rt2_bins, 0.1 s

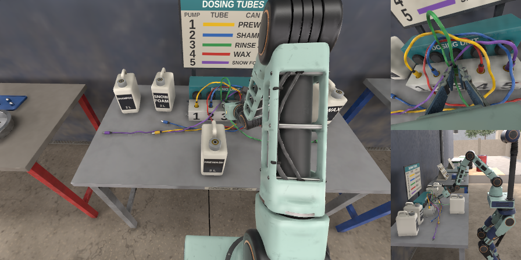R 666 8 880, 84 16 -52, 19 -98 0, 13. Base. Camera -5 137 1451, 66 2 -75, 3 -100 0

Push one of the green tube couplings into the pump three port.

0 128 128 128 128 128 128 255 128 128 128
